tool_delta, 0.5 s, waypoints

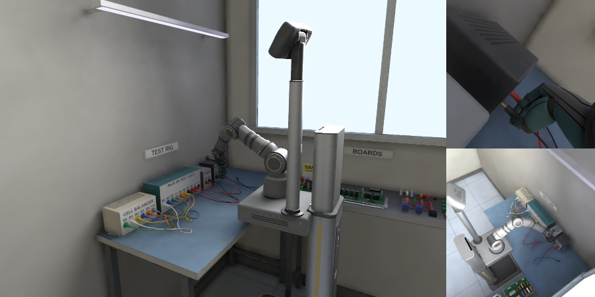R -24 573 1735, -15 99 2, 48 5 88, 6, tips 12 29 104, 16 48 105, 3 45 105. Base. Camera 625, 0 22 98, 100 2 0

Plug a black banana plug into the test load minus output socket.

R486499498500501499494t502514495i501489496m501496498 B500500500
